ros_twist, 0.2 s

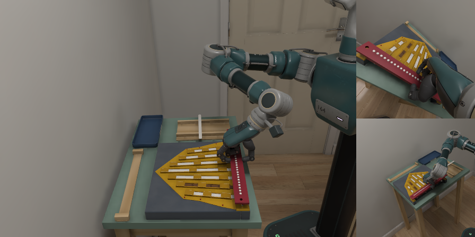R 456 19 916, -2 -2 -100, 92 -39 -1, 20, tips 17 22 107, 17 69 108, 7 45 63, -10 43 56, -22 42 51. Base. Camera 813 617 1472, -25 -83 -49, -94 33 -7

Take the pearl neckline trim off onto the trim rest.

twist: {linear: {x: 0.037, y: -0.013, z: 0.032}, angular: {x: 0.10, y: -0.02, z: 0.09}}
gripper: {position: 0.004}
thumb: {thumb_x: 0.000, thumb_y: 0.000, thumb_z: 0.000}
index: {index_x: 0.000, index_y: 0.005, index_z: 0.000}
middle: {middle_x: 0.000, middle_y: 0.000, middle_z: 0.000}
ring: {ring_x: 0.000, ring_y: 0.000, ring_z: 0.000}
little: {little_x: 0.000, little_y: 0.000, little_z: 0.000}
cmd_vel: {linear: {x: 0.000, y: 0.000}, angular: {z: 0.00}}
